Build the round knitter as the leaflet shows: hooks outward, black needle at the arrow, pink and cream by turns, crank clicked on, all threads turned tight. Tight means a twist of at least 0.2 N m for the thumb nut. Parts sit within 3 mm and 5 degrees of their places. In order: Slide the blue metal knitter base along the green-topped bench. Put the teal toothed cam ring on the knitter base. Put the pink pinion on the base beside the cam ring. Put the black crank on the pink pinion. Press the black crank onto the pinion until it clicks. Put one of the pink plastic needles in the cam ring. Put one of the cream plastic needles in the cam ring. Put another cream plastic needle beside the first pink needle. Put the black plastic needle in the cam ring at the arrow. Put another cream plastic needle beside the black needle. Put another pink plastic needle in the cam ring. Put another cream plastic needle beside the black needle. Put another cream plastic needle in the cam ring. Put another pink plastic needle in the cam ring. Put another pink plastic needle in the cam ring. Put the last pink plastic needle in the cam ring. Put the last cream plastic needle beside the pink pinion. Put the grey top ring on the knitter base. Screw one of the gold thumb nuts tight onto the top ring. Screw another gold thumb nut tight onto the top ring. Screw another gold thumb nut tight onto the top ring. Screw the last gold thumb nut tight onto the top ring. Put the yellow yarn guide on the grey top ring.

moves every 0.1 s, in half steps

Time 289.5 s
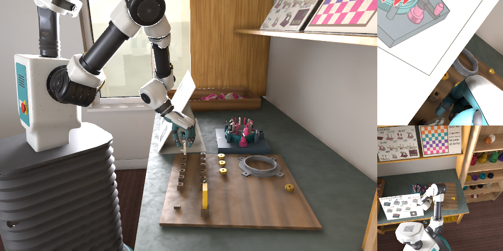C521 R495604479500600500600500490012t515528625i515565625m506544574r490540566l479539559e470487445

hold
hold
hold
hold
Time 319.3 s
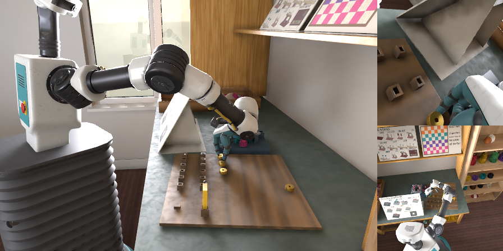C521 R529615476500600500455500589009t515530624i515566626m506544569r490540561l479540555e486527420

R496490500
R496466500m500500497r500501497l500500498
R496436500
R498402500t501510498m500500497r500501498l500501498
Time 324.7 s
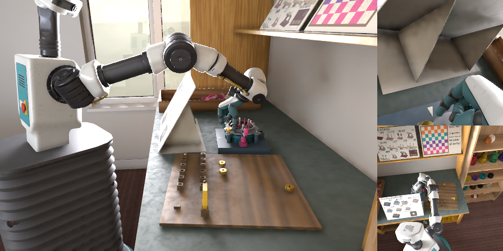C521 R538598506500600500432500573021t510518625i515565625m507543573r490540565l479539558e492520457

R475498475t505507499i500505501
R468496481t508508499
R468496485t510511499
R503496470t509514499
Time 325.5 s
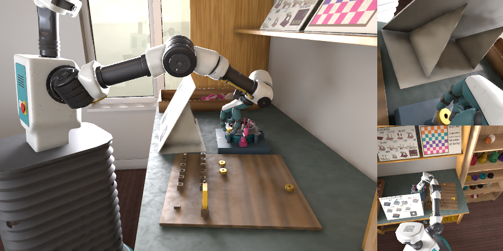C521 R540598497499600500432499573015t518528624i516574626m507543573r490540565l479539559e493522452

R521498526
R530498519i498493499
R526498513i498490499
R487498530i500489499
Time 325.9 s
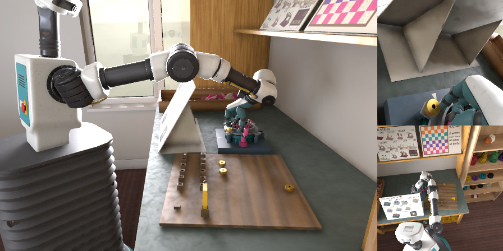C521 R545598501499600500432500573018t515524624i514572626m506543574r490540566l479539560e494528458

R449496550i501490499
R444492538i501495499
R466492504i500501500
R480498480i500504500
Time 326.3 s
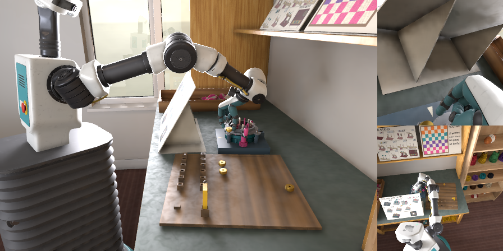C521 R538598506500600500432500573021t509519625i515567625m506543574r490540566l479539560e492520457

R475498475t505507500
R468496481t509507499
R468496483t511510499
R502496468t510514499
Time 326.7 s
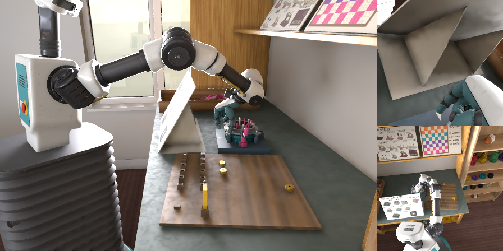C521 R533598502500600500432500573021t517520625i515569625m506543574r490540566l479539560e491517452

R541496451t505514498
R546500465t500504500
R526500495t497498500
R516498520t496495501
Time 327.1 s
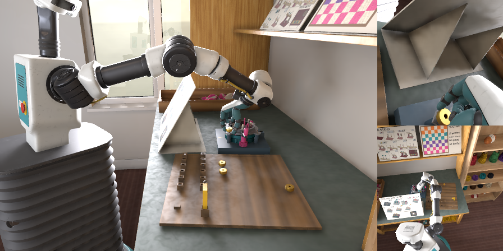C521 R540598498499600500432499573017t517527624i516575626m506543574r490540566l479539560e493522452

R523498526i499495500
R528500519i499492499
R521498512500502498500i499489499
R487496528i500489499
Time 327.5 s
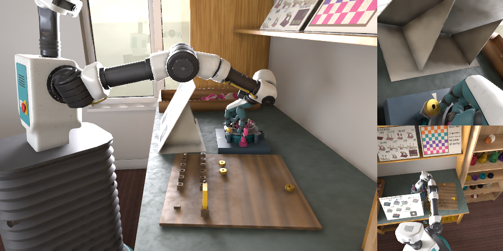C521 R545598501499600500432500573018t515524624i514572626m506543574r490540566l479539560e494528458

R449494548i501490499
R446494538i500496499
R466494506i500502500
R480498480i500504501
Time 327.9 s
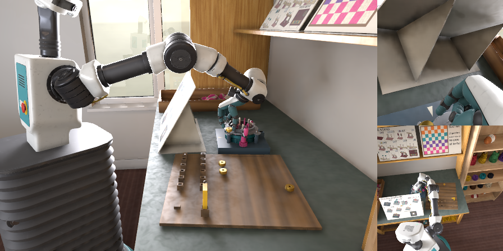C521 R538598507500600500432500573021t511518625i515566625m506543574r490540566l479539560e492520457

R475498475t505507500
R468496479t508508499i500502500
R470496483t510511499
R502496468t510514499
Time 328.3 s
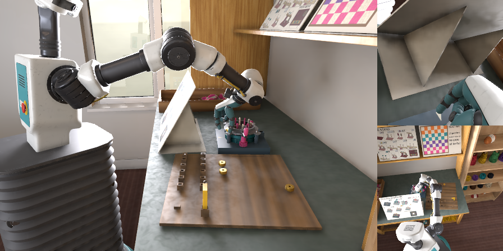C521 R534598502500600500432500573020t517521625i515569625m506543574r490540566l479539560e491517451

R539498451t505514498
R546500463t500504499
R526500497t497497500
R516496520t496495501
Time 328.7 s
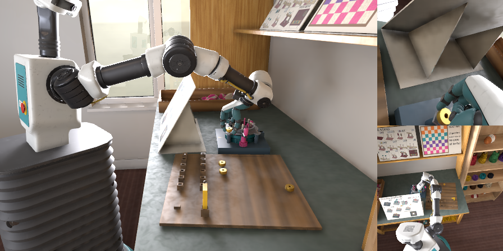C521 R540598498499600500432499573017t517527624i516575626m506543574r490540566l479539560e493522452

R521496526t497496501i498495500
R528498519i498492499
R525498511i499489499
R500496518i500489498
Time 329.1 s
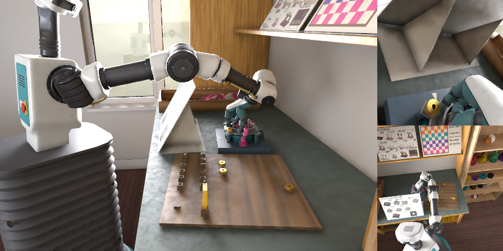C521 R545598501500600500432500573019t515524624i514574626m506543574r490540566l479539560e494528458

R473496529i501490499
R469494528i501493499
R479494514i500501500
Ri500504500
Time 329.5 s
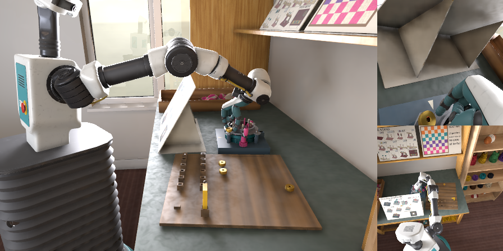C521 R541598505500600500432500573015t515524624i515566625m506543574r490540566l479539560e493524458

hold
hold
hold
R485496512
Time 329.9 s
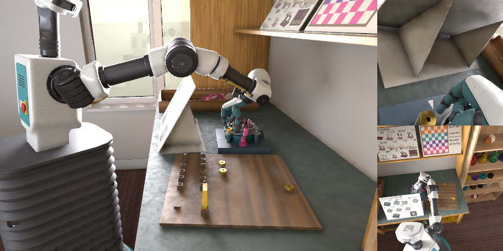C521 R541598505500600500432500574016t515524624i515569625m506543574r490540566l479539560e493524458

R474496519
R475496511
R481496490
R480496478
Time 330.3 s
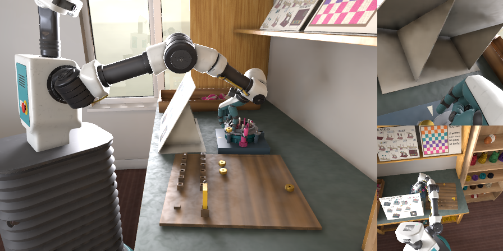C521 R538598506500600500432500573020t509520624i515569625m506543574r490540566l479539560e492521457

R473496475t506505499
R466496482t509506500
R470496483t511510499
R502496468t510514499
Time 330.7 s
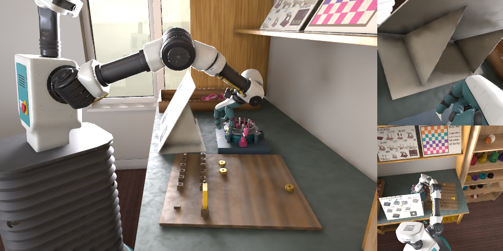C521 R534598502500600500432500573020t517521625i515569625m506543574r490540566l479539560e491517452

R541496451t505513498
R544500465t500503500
R524500497t497497501
R516498520t496496501
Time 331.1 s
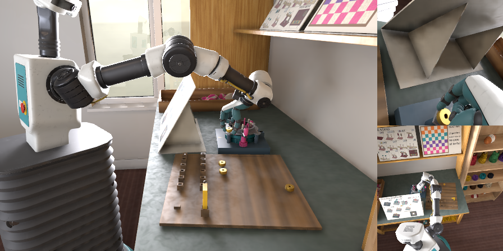C521 R540598497499600500432499573017t518526624i516575626m506543574r490540566l479539560e493522452

R523498526
R530498519t498498500i499492500
R524498514i499489499
R487498530i500488499
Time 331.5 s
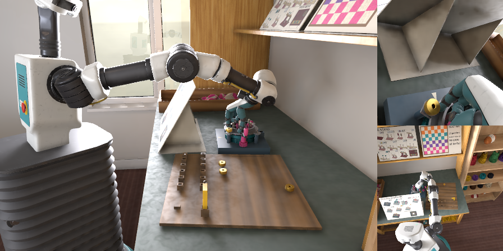C521 R545599501499600500432500573017t516525624i514571626m506543574r490540566l479539560e494528458

R447496548i501490499
R444492536i500495499
R466492504i500502500
R480498480i500504500
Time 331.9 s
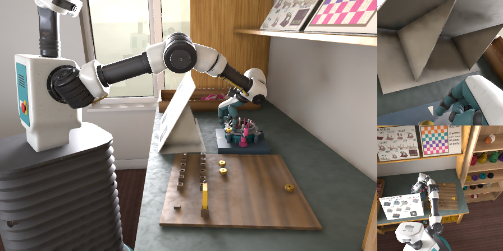C521 R538598506500600500432500573021t509519625i515566625m506543574r490540566l479539560e492520457

R475498477t506507500i500505501
R468496481t508507499
R470496485t510510499
R502496468t509514499
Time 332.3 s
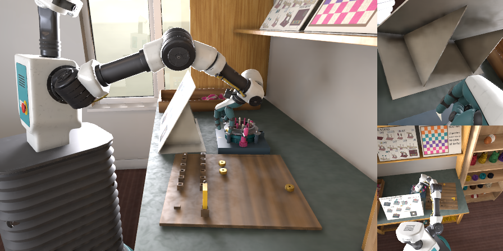C521 R534598502500600500432500573021t517520625i515570626m506543574r490540566l479539560e491517452

R541496451t505514498
R546498463t500505500
R526500495t497498500
R516498520t496495501i499496499
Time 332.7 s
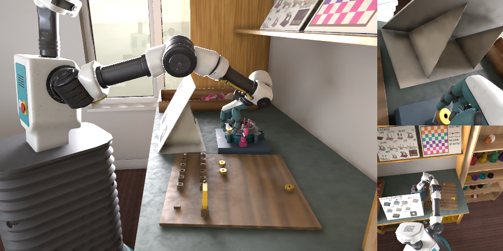C521 R540598498499600500432499573017t517527624i516575626m506543574r490540566l479539560e493522452

R523498526i499494499
R528498519i499491498
R524498514i499489498
R487498530i500488498
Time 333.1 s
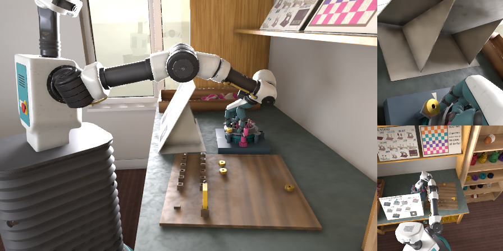C521 R545599502499600500432500574017t516525624i514571625m506543574r490540566l479539560e494528458

R449496548i501490499
R446492536i500495500
R466494504i500502501
R478496480i500504501
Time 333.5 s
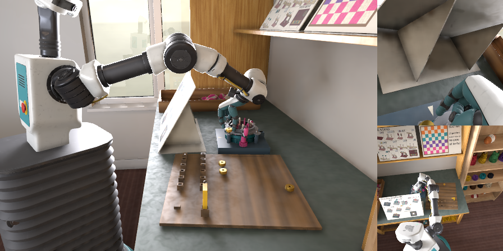C521 R538599506500600500432500573020t510519625i515566625m506543574r490540566l479539560e492521457

R475498475t505506499i500504500
R468496481t508507499
R470496483t510510499
R502496468t509514499
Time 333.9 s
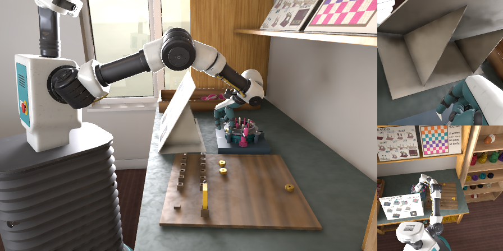C521 R534598502500600500432500573021t517520625i515569625m506543574r490540566l479539560e491517452

R541496451t505514498
R546500463t500504499
R526500497t497498500
R516498520t496495501
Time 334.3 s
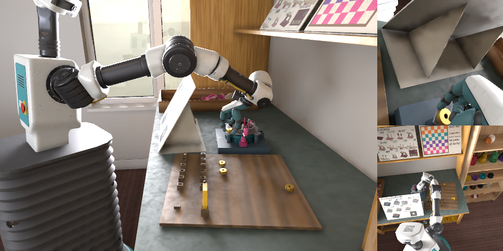C521 R540599497499600500432499573016t518528623i516574626m506543574r490540566l479539560e493523452

R523496526i499494500
R530498517i499492500
R524498514i499489499
R487498530i500488498
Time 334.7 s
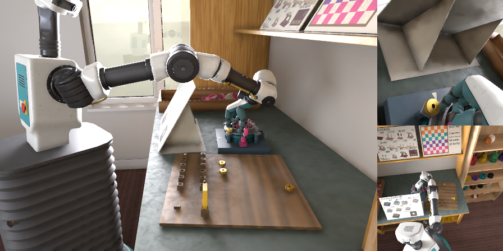C521 R545599501499600500432500573017t516525624i514571626m506543574r490540566l479539560e494528458

R449496548i501490498
R444494536
R466494504i500502500
R478496480i500504501
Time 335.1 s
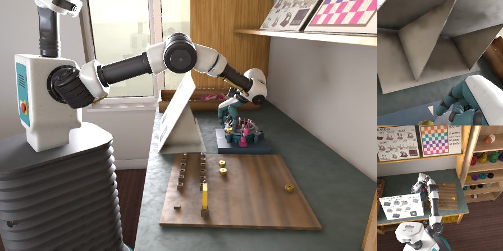C521 R538599506500600500432500573021t509519624i515566625m506543574r490540566l479539560e492521457

R475498475t505506500i500504501
R468496481t508507500
R470496485t510511499
R503496470t509514499
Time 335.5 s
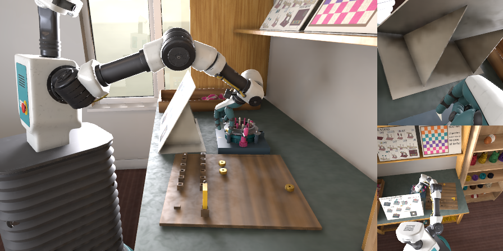C521 R534599503500600500432500573024t515517625i516569625m506543574r490540566l479539560e491517452

R541498451t505514498
R546500463t500505499
R526500495t497497500
R516496520t496495501
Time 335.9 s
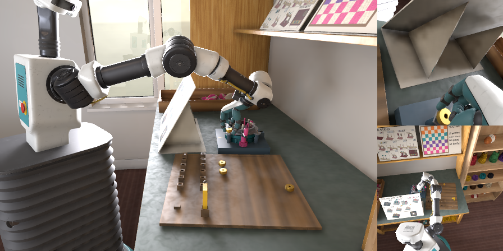C521 R540599498499600500432499573016t517527624i516575626m506543574r490540566l479539560e493523452

R523496526
R530498519i499492499
R525498511i499489498
R498498516i500488498
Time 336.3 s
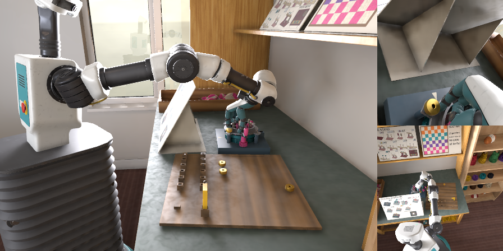C521 R545599501499600500432500573017t516526624i515572625m506543574r490540566l479539560e494528458

R471496529i500490498
R467494528t499498500
Rt500499500i500500501
Ri500504501
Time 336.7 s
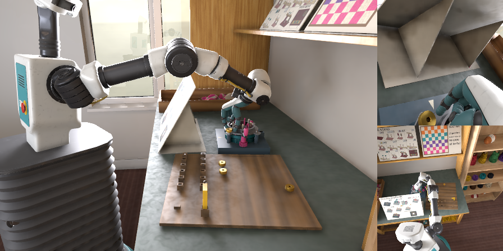C521 R541599505500600500432500573016t515524624i515566625m506543574r490540566l479539560e493524458

hold
hold
Ri500501500
R494494503
R483494512
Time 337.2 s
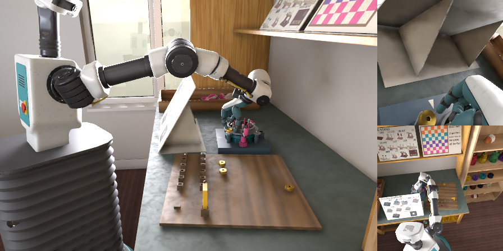C521 R541599505500600500432500574017t515524624i515569625m506543574r490540566l479539560e493524459

R472496519
R473496509
R481496490
R480496478t503506499
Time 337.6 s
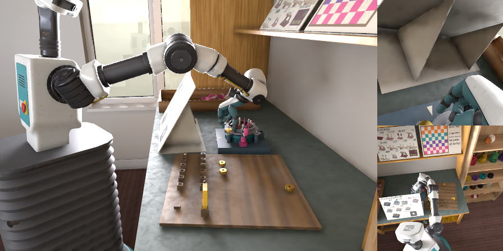C521 R538599507500600500432500573022t511519625i515569625m506543574r490540566l479539560e492521457

R473496475t506507499
R466496482t509508500
R470496485t511511499
R503496470t509515499
